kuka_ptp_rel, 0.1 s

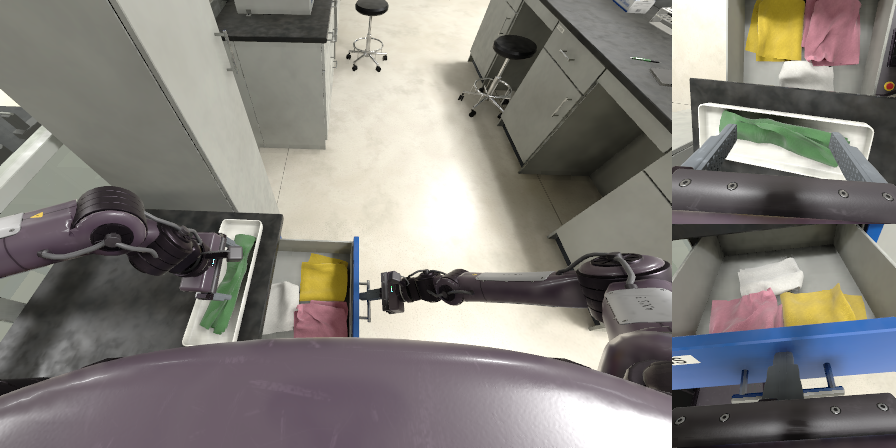R joints 47 44 -115 79 1 26 36, 348 -86 744, 4 81 -59, 100 -5 0, 0. L joints 94 80 -115 137 -62 -20 47, 339 246 975, 20 -11 -97, -98 5 -20, 104. Torso joints 832. Base. Head 0 58. Camera 123 0 1529, 53 0 -85, 0 -100 0

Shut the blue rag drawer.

R: PTP_REL {A1 -0.18, A2 -0.86, A3 0.36, A4 0.00, A5 -0.20, A6 -0.85, A7 0.20}
